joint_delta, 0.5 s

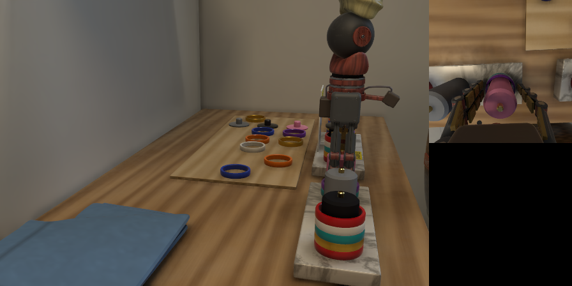R joints -25 12 46 105 1 16 29, 412 176 59, 0 0 -100, -10 -100 0, 84. Torso joints 314. Base. Camera 505 1030 372, 17 -95 -27, -98 -18 -1

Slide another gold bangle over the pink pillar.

R501451474529499546500500 B500500500
